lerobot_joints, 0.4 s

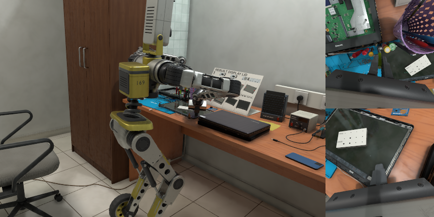R joints 79 25 -110 112 -143 45 59, 407 46 772, 37 51 -78, 79 -61 -2, 0. L joints 104 59 -112 85 -85 77 -167, 496 374 867, 6 2 -100, -20 -98 -3, 10. Torso joints 336. Base. Camera -671 -1324 1320, 49 82 -29, 86 -50 4
{"right_j1.pos": 79.1, "right_j2.pos": 25.0, "right_j3.pos": -110.0, "right_j4.pos": 112.4, "right_j5.pos": -143.4, "right_j6.pos": 44.8, "right_j7.pos": 59.4, "right_grip.pos": 0, "left_j1.pos": 103.6, "left_j2.pos": 59.1, "left_j3.pos": -112.3, "left_j4.pos": 85.3, "left_j5.pos": -84.7, "left_j6.pos": 77.2, "left_j7.pos": -167.0, "left_grip.pos": 9, "t1.pos": 336.2, "forward.pos": 0.0, "left.pos": 0.0, "turn_left.pos": 0.0}

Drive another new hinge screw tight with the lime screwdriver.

{"right_j1.pos": 79.0, "right_j2.pos": 24.8, "right_j3.pos": -110.1, "right_j4.pos": 112.1, "right_j5.pos": -143.3, "right_j6.pos": 44.7, "right_j7.pos": 59.4, "right_grip.pos": 0, "left_j1.pos": 105.0, "left_j2.pos": 59.0, "left_j3.pos": -114.1, "left_j4.pos": 85.4, "left_j5.pos": -83.8, "left_j6.pos": 76.8, "left_j7.pos": -124.6, "left_grip.pos": 0, "t1.pos": 336.4, "forward.pos": -0.1, "left.pos": 0.0, "turn_left.pos": 0.0}
